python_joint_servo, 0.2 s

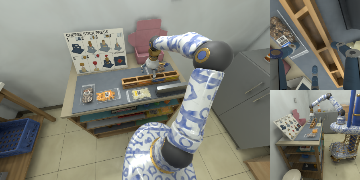R joints 22 36 42 91 -30 60 -106, 569 58 870, 7 -1 -100, -70 71 -6, 96, tips 0 -56 146, 49 28 147, -49 28 146. Torso joints 423. Base. Camera 13 154 1437, 58 2 -82, 4 -100 0
arm.servo_j([0.389, 0.631, 0.740, 1.597, -0.515, 1.039, -1.851])
arm.gripper.move(0.096)
arm.move_thumb(0.000, -0.056, 0.146)
arm.move_index(0.049, 0.028, 0.147)
arm.move_middle(-0.049, 0.028, 0.146)
torso.move(0.423)
base.move(0.000, 0.000, 0.000)

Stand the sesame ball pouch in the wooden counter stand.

arm.servo_j([0.474, 0.455, 0.752, 1.780, -0.510, 0.765, -1.751])
arm.move_middle(-0.049, 0.028, 0.147)
